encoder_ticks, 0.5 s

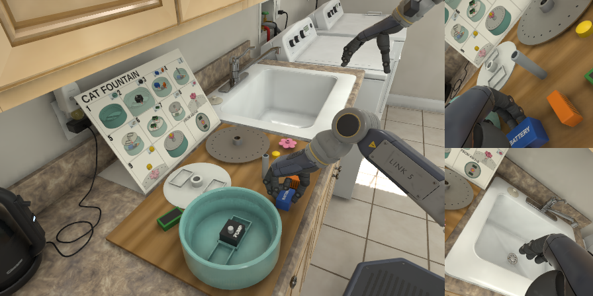R joints 28 108 -77 119 -105 94 -89, 404 -48 1145, 0 0 -100, 100 0 0, 96, tips 15 -12 123, 21 106 124, 4 106 125, -13 107 122, -28 104 102. L joints 95 52 -94 119 28 -77 28, 412 371 955, -4 17 -98, -98 -19 0, 27, tips 15 -25 124, 24 -67 125, 6 -67 125, -10 -40 61, -21 -40 56. Torso joints 640. Base. Camera 198 817 1441, 55 -60 -58, -77 -64 -6
2370,3277,1172,3402,850,3113,1038,96,15,-12,123,21,106,124,4,106,125,-13,107,122,-28,104,102,3128,2640,977,3401,2363,1174,2370,27,15,-25,124,24,-67,125,6,-67,125,-10,-40,61,-21,-40,56,640,0,0,2048

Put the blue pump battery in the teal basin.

2370,3278,1174,3402,852,3114,1038,96,15,-12,123,21,106,124,4,106,125,-13,107,122,-28,104,102,3079,2738,1128,3418,2510,1091,2354,12,17,-45,118,23,-57,122,5,-57,122,-9,-41,57,-21,-41,52,639,0,0,2048
